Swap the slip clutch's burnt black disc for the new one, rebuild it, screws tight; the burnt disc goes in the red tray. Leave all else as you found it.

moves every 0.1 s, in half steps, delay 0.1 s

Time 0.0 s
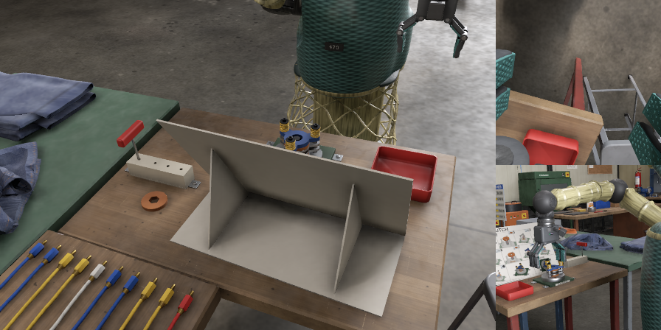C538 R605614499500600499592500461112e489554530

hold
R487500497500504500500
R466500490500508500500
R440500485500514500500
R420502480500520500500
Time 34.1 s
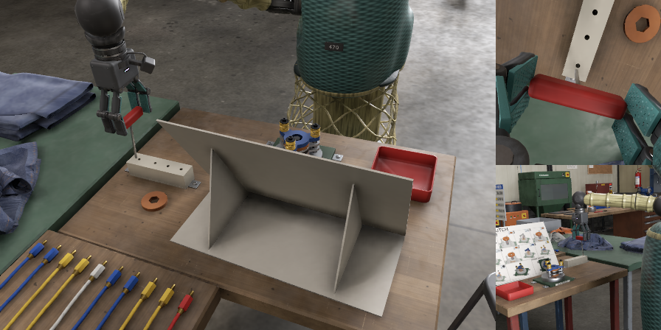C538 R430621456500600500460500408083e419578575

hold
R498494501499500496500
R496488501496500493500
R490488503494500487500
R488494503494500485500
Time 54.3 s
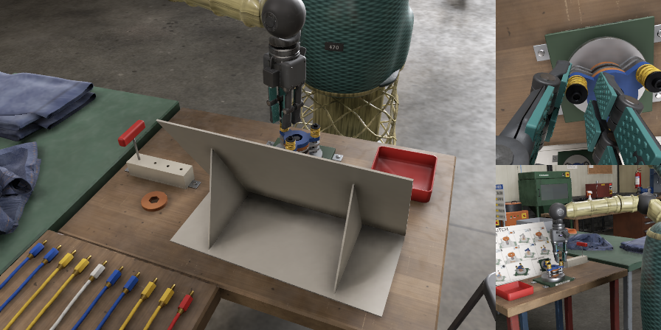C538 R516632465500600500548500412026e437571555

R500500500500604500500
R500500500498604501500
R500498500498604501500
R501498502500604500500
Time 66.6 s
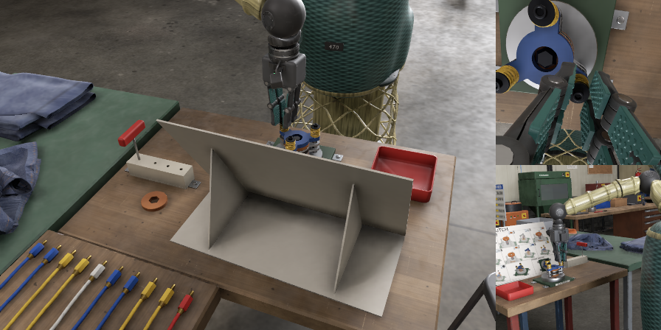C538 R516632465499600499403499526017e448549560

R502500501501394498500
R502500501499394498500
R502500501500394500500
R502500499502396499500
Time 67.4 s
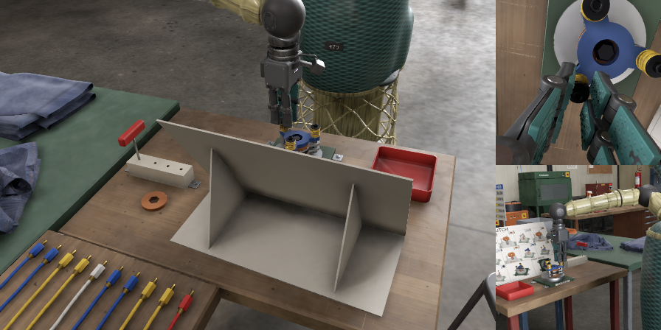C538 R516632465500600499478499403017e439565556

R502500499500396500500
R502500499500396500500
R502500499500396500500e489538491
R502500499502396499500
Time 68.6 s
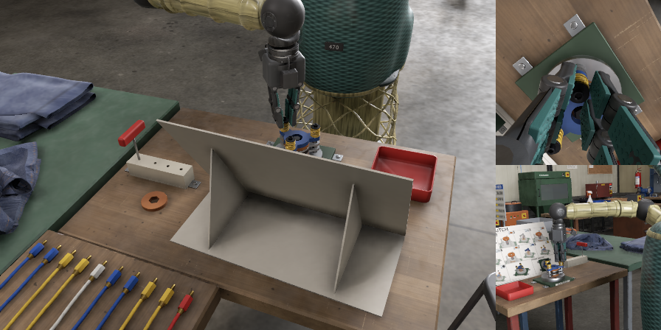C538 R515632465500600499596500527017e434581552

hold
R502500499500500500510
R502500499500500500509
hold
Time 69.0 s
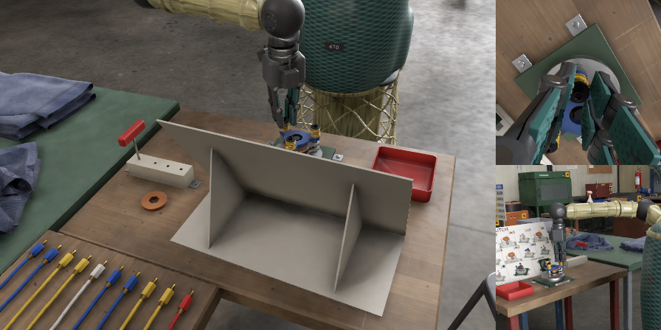C538 R516632465500600499596500527026e434581552

hold
R501500502500520500500
R501500502500562500500e501490504
R502500499500592500500
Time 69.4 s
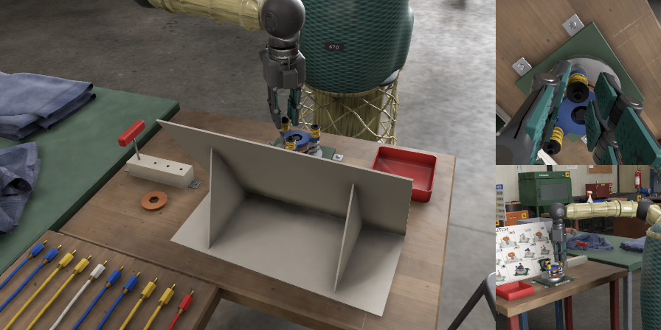C538 R516632465500600499600500497026e434580553

R502500499500602500500
R500498500500604500500
R500498500500604500500e504478507
R500498500498604501500
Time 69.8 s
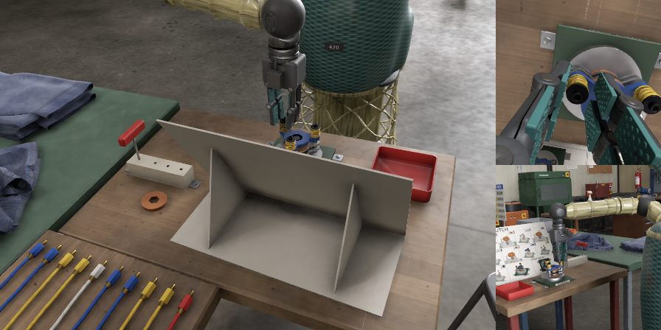C538 R516632465500600499567500426026e436575554

R500502500500604500500
R502498501500602500500
R502498499500604500500
R500498500500604500500
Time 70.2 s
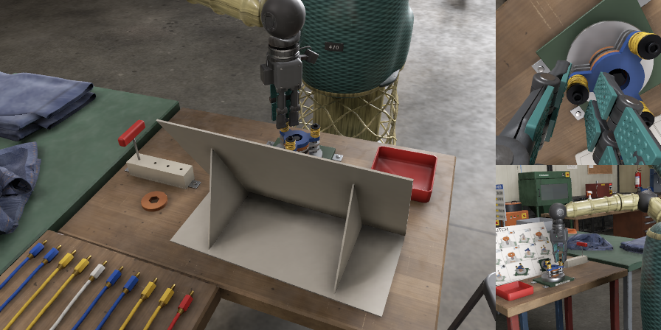C538 R516632465500600500495500400026e438568555

R500500500500604500500
R501498502500604500500e508472508
R500498500498604501500
R500500500498604501500
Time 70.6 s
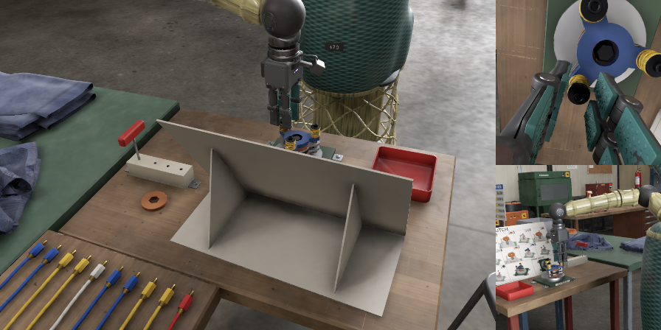C538 R516632465500600499432499427026e441561557

R502500499500604500500
R500498500500602500500
R500498500500604500500
R501498502500606500500
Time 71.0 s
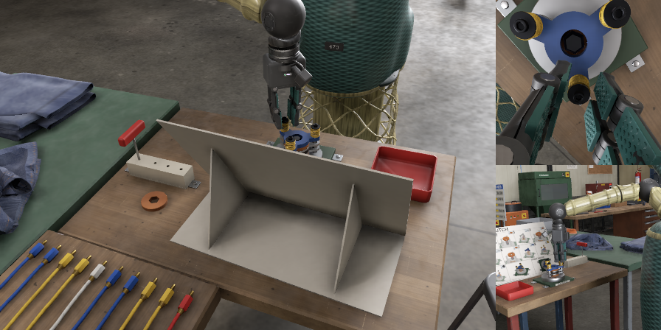C538 R516632465500600500400500508026e445553559

R500498500500608500500
R500500500498608501500
R500500500498610501500
R501498502500610500500
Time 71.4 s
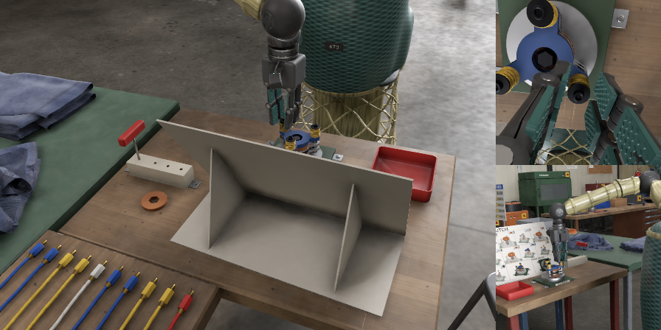C538 R516632465500600499431501572026e452543561

R500498500500608500500
R500498500500608500500
R502498499500608500500e544458509
R502498499500610500500
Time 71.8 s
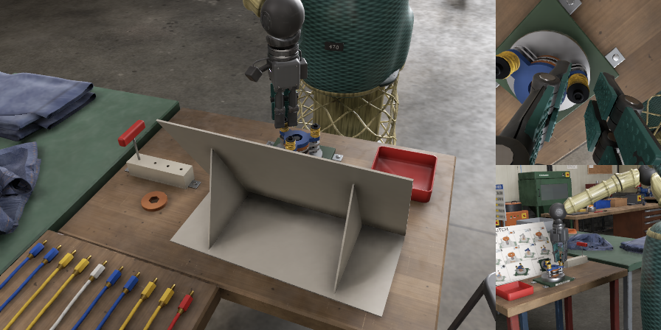C538 R516632465500600499507501600026e462533563

R500500500500608500500
R500498500500608500500
R500498500500580500500
R500498500500536500500
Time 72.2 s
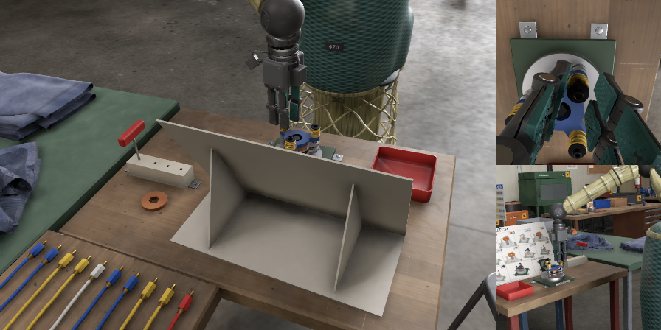C538 R516632465500600499573500568026e473524565

hold
R500500500500500500474
hold
hold
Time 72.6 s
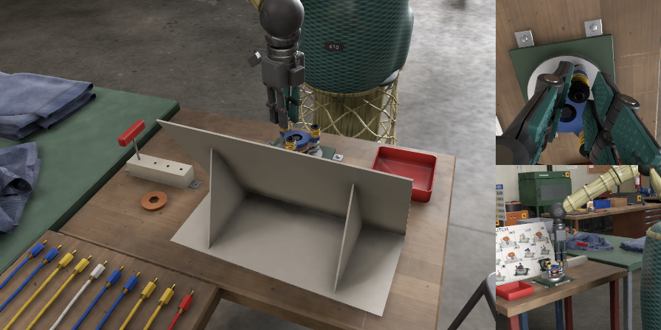C538 R516632465501600500575500566017e474523565

hold
hold
R501500502500470500500
R501500502500426500500
R501500502500398500500
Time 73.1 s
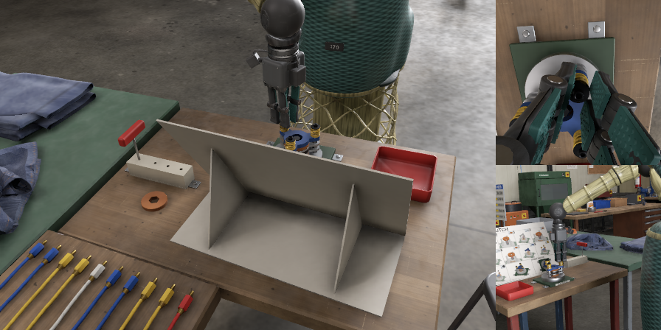C538 R516632465500600500556500583017e469526564

R500500500500390500500
R502500499500390500500
R502500499500390500500
R502500499499390498500
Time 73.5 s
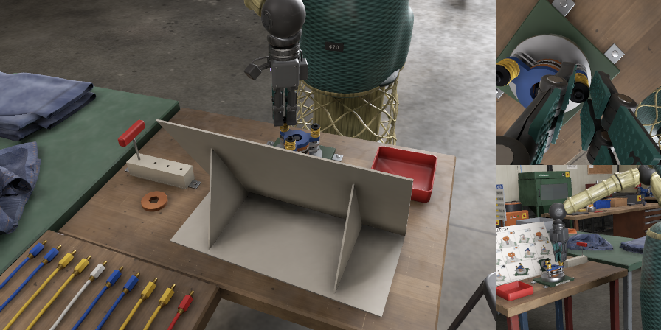C538 R516632465499600499466500594017e457537562

R502500499501390498500
R502500499502390499500
R502500499500390500500
R502500499499390498500
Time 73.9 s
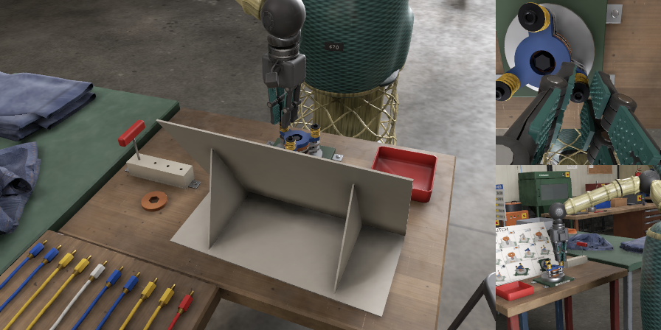C538 R516632465499600500407500537017e449547560

R502500499499392498500
R502500499500394500500
R502500501500394500500
R502502499500394500500
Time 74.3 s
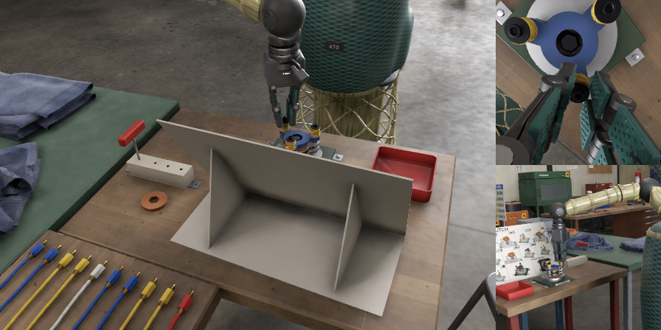C538 R516632465499600499405499467017e443556558

R502502499502396499500
R502500499502398499500
R502500499500398500500
R502500501500396500500
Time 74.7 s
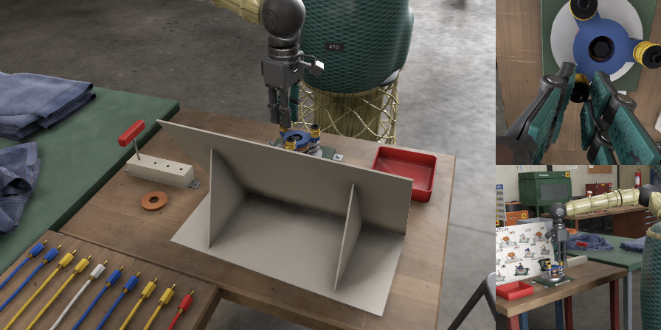C538 R516632465499600499466499406017e439564556

R502500499500396500500
R502500499502396499500
R502500499502396499500
R502500499500396500500
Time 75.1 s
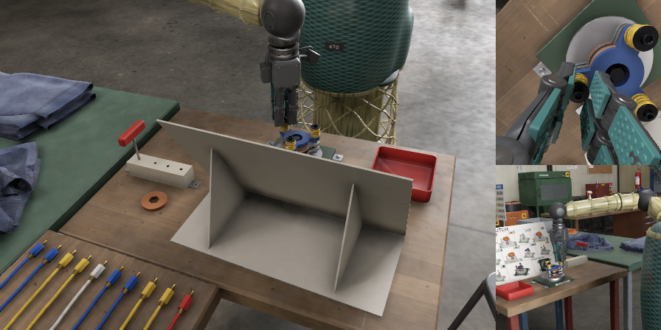C538 R516632465500600500543500410017e437571555

R502500501500396500500e490536492
R502500501500396500500
R502500499500396500500
R502500499500396500500
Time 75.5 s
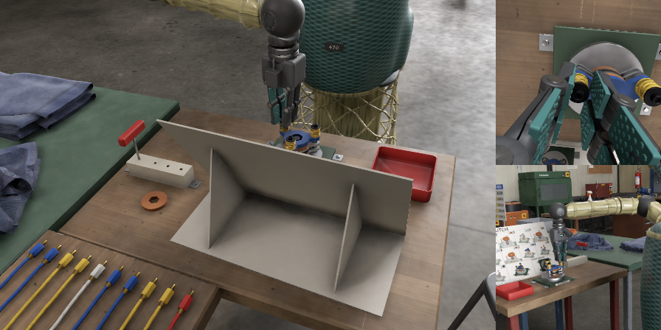C538 R516631465500600499591500459017e435578553

R502500499500398500500
R502500499500400500500
R502500499500432500500
R502500499500474500500
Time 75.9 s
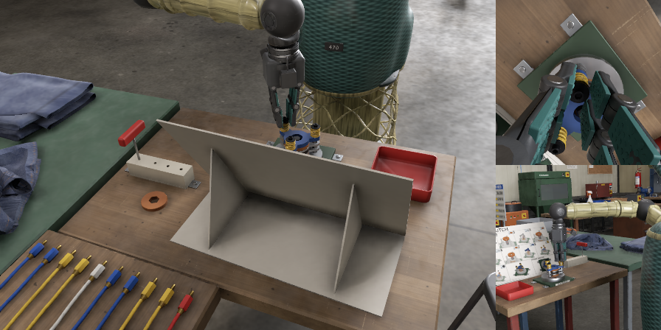C538 R516631465500600499597500525017e434582552

hold
R502500501500500500500
R502500501500500500510
R502500499500500500509
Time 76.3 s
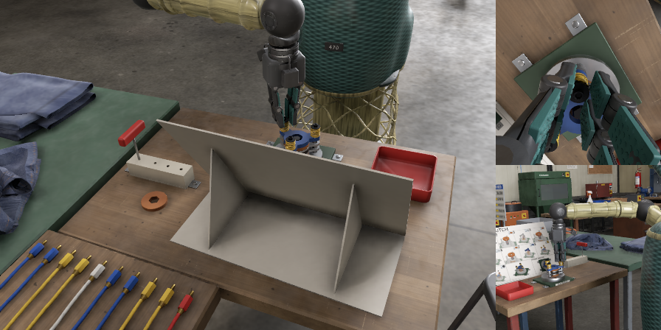C538 R516631465500600499596500528024e434582552

hold
hold
hold
R501510502
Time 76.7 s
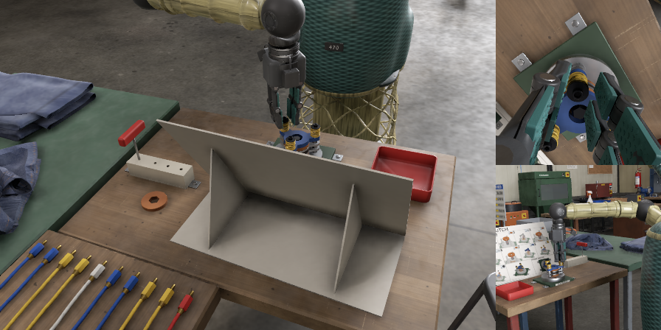C538 R516632465500600499596500528026e434582552

R501520502
R500518500
hold
hold
